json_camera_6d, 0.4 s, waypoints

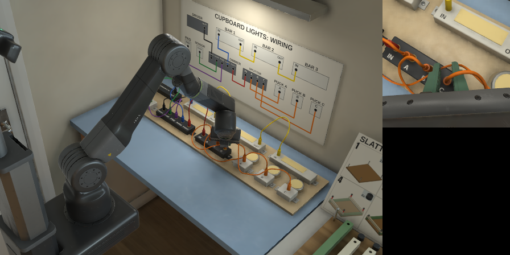R 138 59 1842, 8 32 94, 99 12 -12, 19. Camera 1233, 1 -79 -61
{"arm": {"position": [0.138, 0.059, 1.842], "rotation": [0.147, -0.941, 0.306, 0.986, 0.116, -0.119], "gripper": 0.019}}

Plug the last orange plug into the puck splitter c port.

{"arm": {"position": [0.134, 0.072, 1.821], "rotation": [0.148, -0.941, 0.305, 0.986, 0.116, -0.119], "gripper": 0.019}}
